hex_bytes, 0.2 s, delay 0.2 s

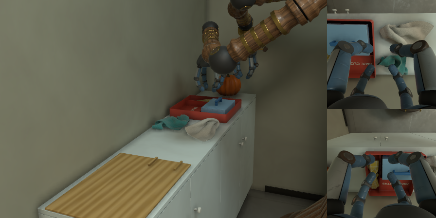R 428 416 1944, 0 100 0, -94 0 -34, 51, tips 0 -35 179, 35 0 179, 0 35 179, -35 0 179. L 218 431 1758, 0 100 1, 34 1 -94, 62, tips 0 41 179, 41 0 178, 0 -41 178, -41 0 179. Base. Camera 1391, -1 29 96, 100 4 0

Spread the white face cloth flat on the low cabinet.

8299E07EA800800800BD38008008008008008008008008008008008006C193A7F5800800800AE7800800800800800800800800800800800800800800800
